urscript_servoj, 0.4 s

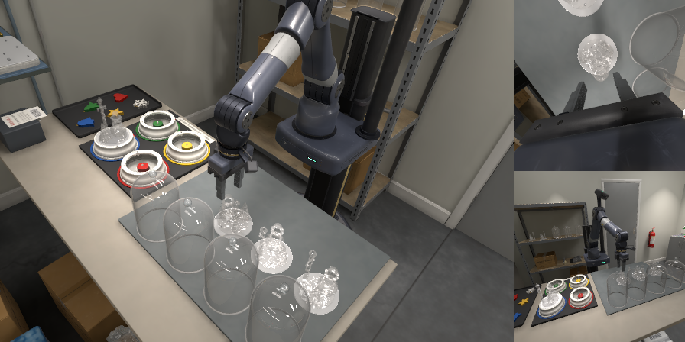R joints -11 42 73 -1 65 -83, 567 94 125, 1 -1 -100, 100 7 1, 52. Torso joints 518. Base. Camera 1030 570 763, -58 -49 -65, -69 72 8
servoj([-0.1864, 0.7289, 1.2666, -0.0119, 1.1407, -1.4471])
rq_move(134)
set_torso([0.518])
set_base([0.000, 0.000, 0.0000])

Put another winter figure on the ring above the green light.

servoj([-0.1925, 0.7383, 1.2711, -0.0071, 1.1252, -1.4439])
set_base([0.000, 0.000, 0.0004])
